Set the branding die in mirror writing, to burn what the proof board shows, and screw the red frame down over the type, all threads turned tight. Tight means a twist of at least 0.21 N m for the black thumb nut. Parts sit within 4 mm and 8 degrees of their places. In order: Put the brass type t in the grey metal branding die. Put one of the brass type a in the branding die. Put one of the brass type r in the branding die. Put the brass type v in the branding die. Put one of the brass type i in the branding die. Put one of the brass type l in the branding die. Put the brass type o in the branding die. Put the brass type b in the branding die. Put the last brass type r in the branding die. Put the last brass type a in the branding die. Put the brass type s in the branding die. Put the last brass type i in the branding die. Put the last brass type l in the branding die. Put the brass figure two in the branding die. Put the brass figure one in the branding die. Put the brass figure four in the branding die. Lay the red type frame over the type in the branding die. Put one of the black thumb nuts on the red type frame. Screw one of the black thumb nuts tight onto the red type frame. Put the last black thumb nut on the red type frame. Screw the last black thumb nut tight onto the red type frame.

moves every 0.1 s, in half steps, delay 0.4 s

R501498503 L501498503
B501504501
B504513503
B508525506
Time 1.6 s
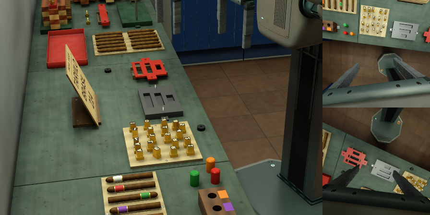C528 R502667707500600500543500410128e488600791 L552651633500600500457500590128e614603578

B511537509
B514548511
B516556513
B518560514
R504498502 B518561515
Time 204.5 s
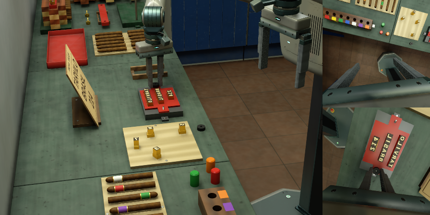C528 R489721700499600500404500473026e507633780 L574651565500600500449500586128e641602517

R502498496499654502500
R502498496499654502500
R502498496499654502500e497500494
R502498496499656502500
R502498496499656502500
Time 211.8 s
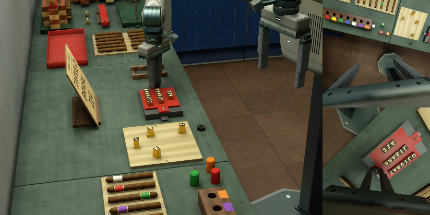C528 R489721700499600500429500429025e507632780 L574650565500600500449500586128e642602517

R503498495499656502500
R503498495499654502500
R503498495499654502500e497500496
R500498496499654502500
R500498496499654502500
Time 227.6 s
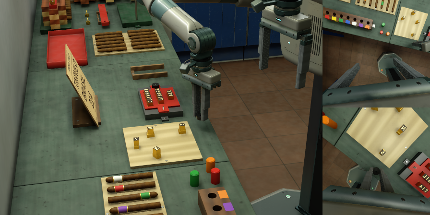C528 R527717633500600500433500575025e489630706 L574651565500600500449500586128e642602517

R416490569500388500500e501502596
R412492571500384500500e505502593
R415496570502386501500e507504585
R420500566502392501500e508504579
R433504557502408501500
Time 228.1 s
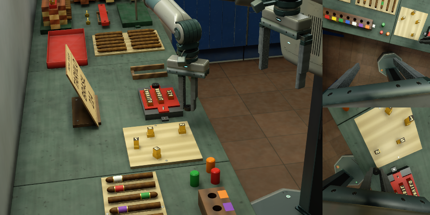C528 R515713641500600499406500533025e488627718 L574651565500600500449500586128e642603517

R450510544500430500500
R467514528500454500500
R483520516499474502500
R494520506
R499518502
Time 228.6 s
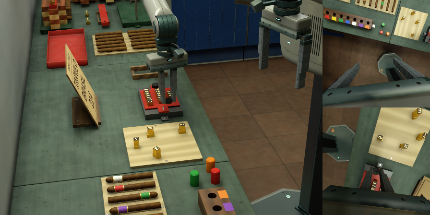C528 R499713654501600500407500463025e489627735 L574651565500600500449500586128e642602517

R502512501
R502508501
hold
hold
hold
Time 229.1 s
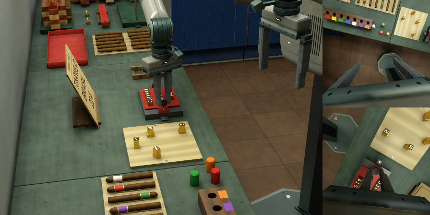C528 R496717656500600500414500449025e490630739 L574651565500600500449500586128e642602517

hold
R502502501
R502504501
R502506501
R500506500
R502506501
R502506501
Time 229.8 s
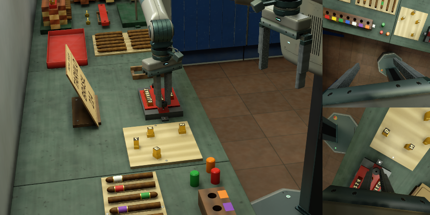C528 R496718656500600500414500449025e490631739 L574651565500600500449500586128e642602517

R502506501
R502506501
R502506501
hold
hold
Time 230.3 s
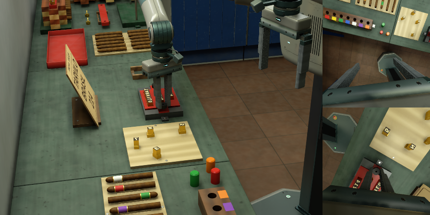C528 R496720656500600500414500449025e490632739 L574651565500600500449500586128e642602517

hold
R502502501500544500500
R502500501500590500500e499502497
R502500501500626500500
R502500501500642500500
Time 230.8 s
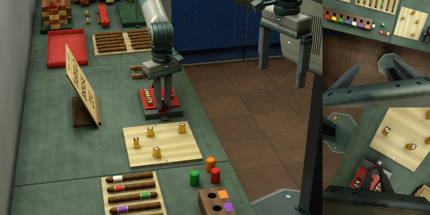C528 R496720656500600500414500449025e489632739 L574651565500600500449500586128e642602517

R502500501500648500500e499502497
R502500501500650500500
R502500501500650500500
R502500501500650500500e499502497
R502500501500650500500
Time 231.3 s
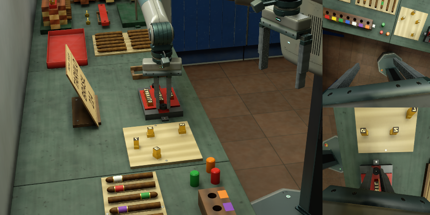C528 R496720656500600500401500511025e489633739 L574651565500600500449500586128e642602517

R502500501500652500500
R502500501500650500500e499504497
R502500501499650502500
R502500501499650502500
R502500501500650500500e499502497
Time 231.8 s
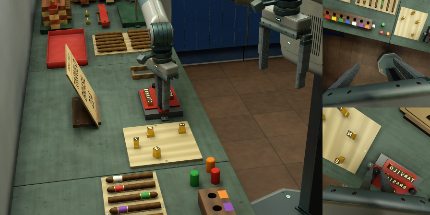C528 R496720656500600500456500590025e489633739 L574651565500600500449500586128e642602517

R502500501500650500500
R502500501500642500500
R502500501500606500500
hold
hold
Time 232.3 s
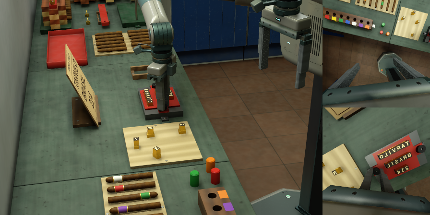C528 R496721656500600500553500585025e489634739 L574651565500600500449500586128e642603517

hold
hold
hold
R502500501500500500510
hold
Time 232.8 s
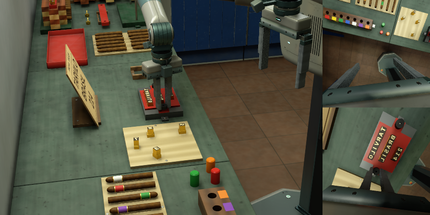C528 R496721656500600500590500544025e489634739 L574651565500600500449500586128e642602517

hold
hold
R502496501500492500500
R502498501500454500500e499494497
R502498501500410500500
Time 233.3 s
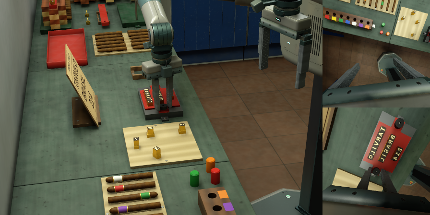C528 R496721656500600500590500543035e489634739 L574651565500600500449500586128e642602517

R502498501500376500500
R502498501500358500500e499498497
R502498501500352500500
R502498501499348502500
R502498501499348502500e500494500
R502498501500348500500
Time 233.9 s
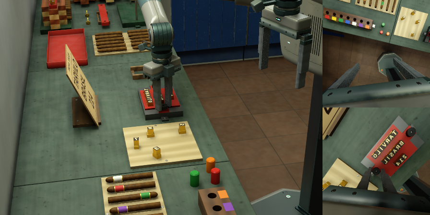C528 R496721656500600500569500573035e489634739 L574651565500600500449500586128e642602517

R501498503500348500500
R502498501500348500500
R502498501500348500500e500496500
R502498501500348500500
R502498501500348500500
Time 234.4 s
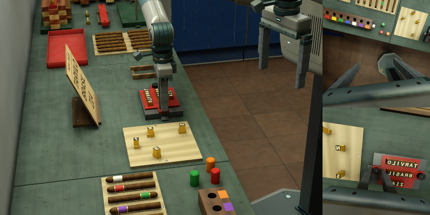C528 R496721656499600500475500597035e489633739 L574651565500600500449500586128e642602517

R502498501500348500500e499498497
R502498501500348500500
R502500501500348500500
R502500501500348500500e499498493
R502498501500348500500
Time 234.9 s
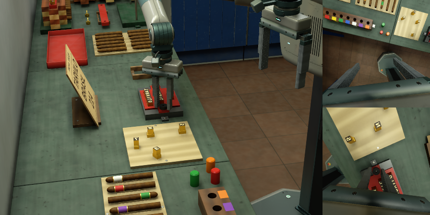C528 R496721656500600500404500529035e489632739 L574651565500600500449500586128e642603517

R502498501500346500500
R502498501501346498500
R501498503501348498500e499498497
R501498503500348500500
R502498501500348500500
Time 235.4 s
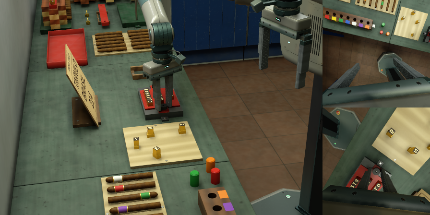C528 R496721656500600500426500433035e489632739 L574651565500600500449500586128e642602517

R502498501500348500500e499496493
R502498501500348500500
R502498501500348500500
R502498501500348500500e498500495
R502498501500354500500
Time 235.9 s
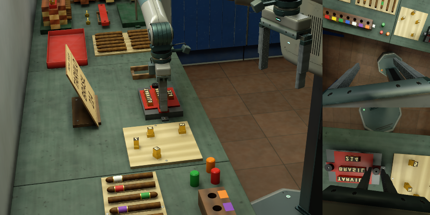C528 R496721656501600500520500402035e489632739 L574651565500600500449500586128e642603517

R502500501500392500500
hold
hold
R502498501499492502465
hold
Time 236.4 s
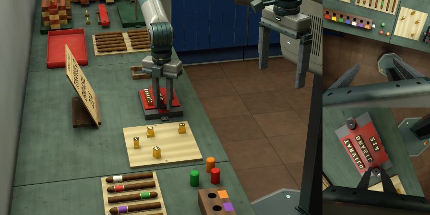C528 R496720656500600501594500465035e489631738 L574651565500600500449500586128e642602517

hold
R502498501500500500500
hold
hold
hold
